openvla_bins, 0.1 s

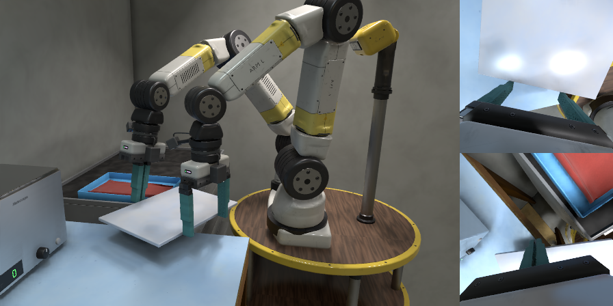R -236 113 949, -14 98 11, 58 -1 81, 4. L -52 152 831, 0 97 26, 59 -21 78, 110. Camera 435, 2 -97 -26

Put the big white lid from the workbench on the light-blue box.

125 122 146 128 140 131 17 119 123 138 128 140 131 254
